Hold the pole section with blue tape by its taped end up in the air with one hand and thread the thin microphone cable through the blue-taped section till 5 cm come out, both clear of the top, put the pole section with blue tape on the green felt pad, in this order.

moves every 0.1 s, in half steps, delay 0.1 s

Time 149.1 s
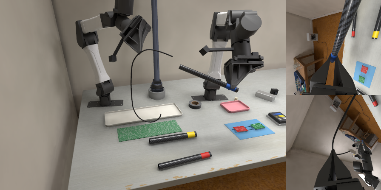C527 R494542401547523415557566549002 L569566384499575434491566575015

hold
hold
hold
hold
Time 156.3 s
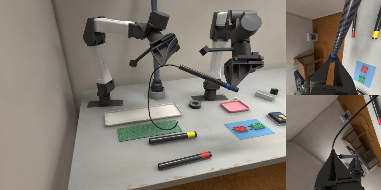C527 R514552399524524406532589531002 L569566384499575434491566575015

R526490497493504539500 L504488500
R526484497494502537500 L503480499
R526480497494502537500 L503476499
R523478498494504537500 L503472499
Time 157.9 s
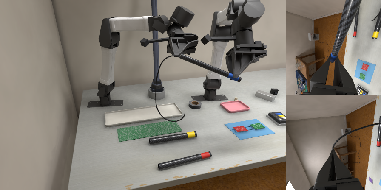C527 R523543397509525404488596524002 L569558385499574433491566574015

hold
R498500504500500496540
R496498505499500488540
R496502505498502471540
R496506505497502450521
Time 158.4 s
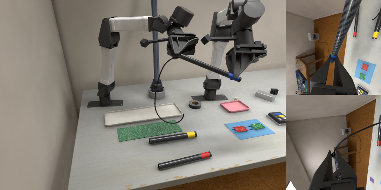C527 R522543397509524403492597524038 L569558385499574433491566574015

R491512505495500425500
R482520501496500410500
R472542494494500398500
R467566489493502395500
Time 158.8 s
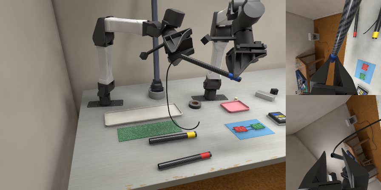C527 R520547398518514403541589520048 L569558385499574433491566574015

R467588489495502396500
R474596490496500399500
R482592492495500407500
R487582494494502418500
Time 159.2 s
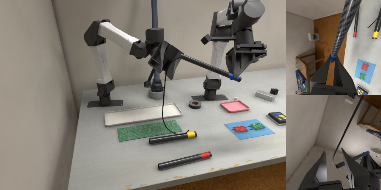C527 R515565396521496402589543517048 L569558385499574433491566574015

R491562496495502434500
R495546497497500454500
R496526498498500475500
hold
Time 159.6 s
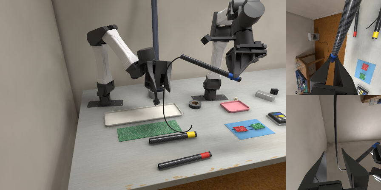C527 R514576395516485402599505515048 L569558385499574433491566574015

hold
hold
hold
hold
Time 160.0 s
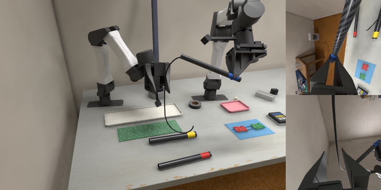C527 R514577395516484403599503515048 L569558385499574433491566574015

hold
hold
hold
hold
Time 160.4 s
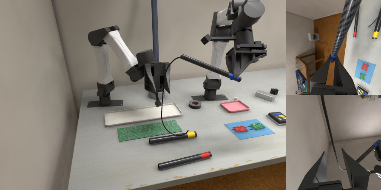C527 R514577395516484403599503515048 L569558385499574433491566574015

hold
hold
hold
hold
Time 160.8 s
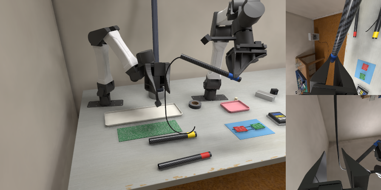C527 R514577395516484403599503515048 L569558385499574433491566574015

hold
hold
hold
hold
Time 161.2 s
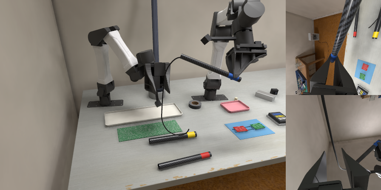C527 R514577395516484403599503515048 L569558385499574433491566574015

hold
hold
hold
hold
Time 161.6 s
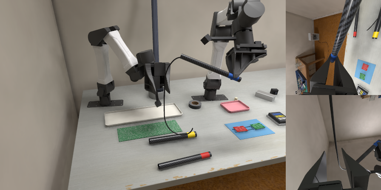C527 R514577395516484403599503515048 L569558385499574433491566574015

hold
hold
hold
hold
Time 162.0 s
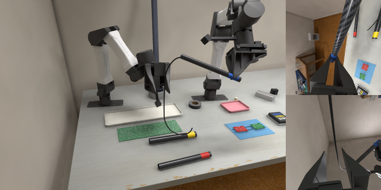C527 R514577395516484403599503515048 L569558385499574433491566574015

hold
hold
R510516487498500490460
R520524476495500482460
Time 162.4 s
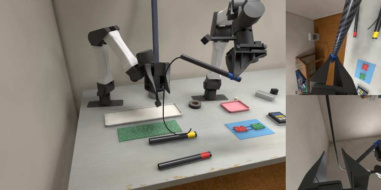C527 R514577395515483403599501515032 L569558385499574433491566574015

R518524480498500486468
hold
hold
hold
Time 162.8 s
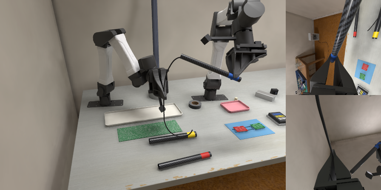C527 R516581392514482403599496515001 L569558385499574433491566574015

R486488502501502512500
R471484506505504527500
R455476512510506540500
R446474517512508550500
